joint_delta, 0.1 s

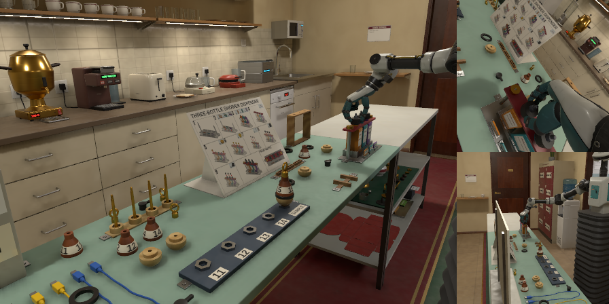R joints 20 58 54 81 -64 -52, 419 -641 163, 0 1 -100, 96 27 0, 29, tips 15 25 124, 24 70 125, 6 69 125, -10 40 62, -21 39 56. Torso joints 459. Base. Camera 348 835 459, 39 -87 -29, -92 -40 -3

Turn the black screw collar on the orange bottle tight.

R440516563494555600485t503527491i498486496m500485495r500500497l500500498 B500500500
